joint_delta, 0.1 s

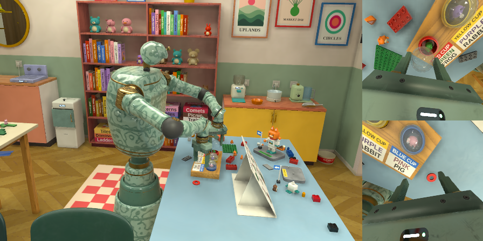R joints 83 31 -100 108 101 -93 54, 411 -108 880, 0 0 -100, 81 -59 0, 77. L joints 72 38 -85 102 102 -106 35, 443 173 873, -2 5 -100, -89 -45 0, 56. Torso joints 349. Base. Camera 683 -1468 1590, -26 91 -33, 96 28 2

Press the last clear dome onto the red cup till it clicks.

L504476489503502497556494 B500500500
